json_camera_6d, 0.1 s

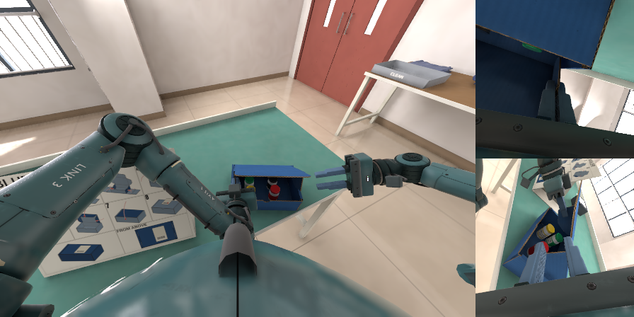R 240 64 473, -94 20 29, -28 -91 -30, 28. L -6 79 548, -2 -42 91, -99 12 3, 2. Base. Head 0 46. Camera 565, 0 -70 -72
{"right": {"position": [0.240, 0.064, 0.473], "rotation": [-0.211, 0.363, -0.908, -0.284, -0.911, -0.298], "gripper": 0.028}, "left": {"position": [-0.006, 0.079, 0.548], "rotation": [0.124, 0.899, 0.421, -0.992, 0.123, 0.030], "gripper": 0.002}, "base": [0.000, 0.000, 0.000], "head": [0.000, 0.801]}

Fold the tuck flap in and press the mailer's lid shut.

{"right": {"position": [0.236, 0.055, 0.468], "rotation": [-0.118, 0.233, -0.965, -0.137, -0.967, -0.217], "gripper": 0.028}, "left": {"position": [-0.006, 0.079, 0.548], "rotation": [0.126, 0.896, 0.425, -0.992, 0.124, 0.031], "gripper": 0.000}, "base": [0.000, 0.000, 0.000], "head": [0.000, 0.800]}
